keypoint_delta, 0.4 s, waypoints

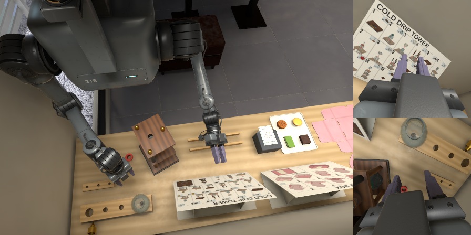R -230 951 142, 9 98 -18, -73 -5 -68, 58. L 204 912 214, 16 13 -98, -87 -45 -20, 26. Base. Camera 1164, 0 90 43, 100 0 0

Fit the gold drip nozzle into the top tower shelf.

R495521418489503479465497514 L500500500 B500500500
